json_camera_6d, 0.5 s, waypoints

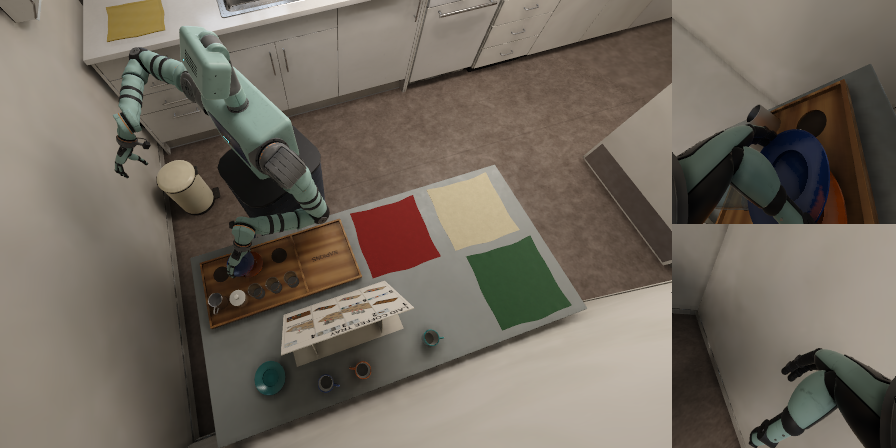R -790 -216 1203, 2 40 92, -75 61 -25, 72, tips 13 -3 105, 18 81 105, 3 82 106. L -379 157 1211, 1 39 92, 49 -81 34, 81, tips 14 20 98, 19 -96 99, 4 -91 104. Base. Camera 2066, -2 -40 -92
{"right": {"position": [-0.790, -0.216, 1.203], "rotation": [0.660, 0.682, -0.315, -0.751, 0.611, -0.250], "gripper": 0.072, "thumb": [0.013, -0.003, 0.105], "index": [0.018, 0.081, 0.105], "middle": [0.003, 0.082, 0.106]}, "left": {"position": [-0.379, 0.157, 1.211], "rotation": [-0.872, -0.444, 0.203, 0.488, -0.805, 0.336], "gripper": 0.081, "thumb": [0.014, 0.020, 0.098], "index": [0.019, -0.096, 0.099], "middle": [0.004, -0.091, 0.104]}, "base": [0.000, 0.000, 0.000]}

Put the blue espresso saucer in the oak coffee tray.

{"right": {"position": [-0.788, -0.217, 1.202], "rotation": [0.661, 0.685, -0.306, -0.750, 0.614, -0.246], "gripper": 0.072, "thumb": [0.013, -0.003, 0.105], "index": [0.018, 0.081, 0.105], "middle": [0.003, 0.082, 0.106]}, "left": {"position": [-0.392, 0.161, 1.210], "rotation": [-0.873, -0.445, 0.203, 0.488, -0.805, 0.338], "gripper": 0.081, "thumb": [0.012, 0.016, 0.099], "index": [0.017, -0.083, 0.103], "middle": [0.005, -0.079, 0.106]}, "base": [0.000, 0.000, 0.000]}
